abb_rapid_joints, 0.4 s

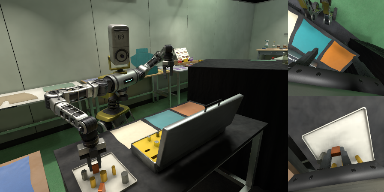R joints 67 97 -79 93 92 -79 27, 315 -559 36, -1 0 -100, 52 85 0, 27. L joints 154 67 -119 121 126 -105 52, 299 280 282, 0 0 -100, 0 100 0, 110. Torso joints 358. Base. Camera 855 -955 557, -52 80 -31, 85 53 -6
T_ROB_R: MoveAbsJ [67.0,96.9,-78.5,93.0,92.1,-79.1,27.4], vmax, fine, tool0;
T_ROB_R: g_MoveTo 27.4;
T_ROB_L: MoveAbsJ [153.7,66.7,-119.2,120.8,125.5,-104.5,52.4], vmax, fine, tool0;
T_ROB_L: g_MoveTo 110.0;
Set_torso [357.8];
Set_base [0.0,0.0,0.0];

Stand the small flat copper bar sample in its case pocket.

T_ROB_R: MoveAbsJ [73.4,97.7,-77.6,93.7,91.9,-86.3,27.4], vmax, fine, tool0;
T_ROB_R: g_MoveTo 21.4;
T_ROB_L: MoveAbsJ [153.7,66.8,-119.2,120.9,125.4,-104.4,52.4], vmax, fine, tool0;
Set_torso [358.6];
